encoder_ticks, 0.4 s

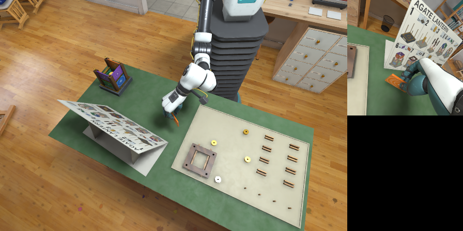R joints 39 5 80 -26 -94 50, 576 -359 135, 0 0 -100, 50 -86 0, 0, tips 15 40 125, 24 55 126, 7 55 125, -10 43 56, -22 42 51. Torso joints 352. Base. Camera 945 -330 823, -47 -4 -88, -1 100 -4
2486,2109,2954,1749,977,2619,0,15,40,125,24,55,126,7,55,125,-10,43,56,-22,42,51,352,0,0,2048

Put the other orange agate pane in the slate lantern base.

2487,2107,2952,1744,979,2619,0,16,55,119,22,50,123,6,48,122,-10,43,56,-21,42,51,352,-8,-7,1976
